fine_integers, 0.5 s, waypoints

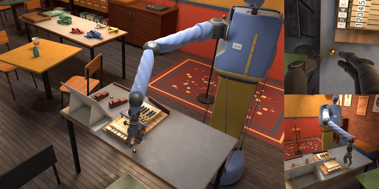R 910 -496 87, -1 0 -100, -98 21 1, 40, tips 0 -32 177, 15 30 178, -15 31 178. Base. Camera 1999 87 1293, -75 -37 -55, -45 89 2
90976,-49608,8662,19762,-24355,-57,3985,0,-3200,17662,1517,3019,17796,-1517,3052,17820,0,0,0

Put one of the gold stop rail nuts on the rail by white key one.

90867,-49544,1822,19678,-24472,38,3988,0,-3157,17657,1517,3029,17790,-1517,3013,17814,0,-4,-3
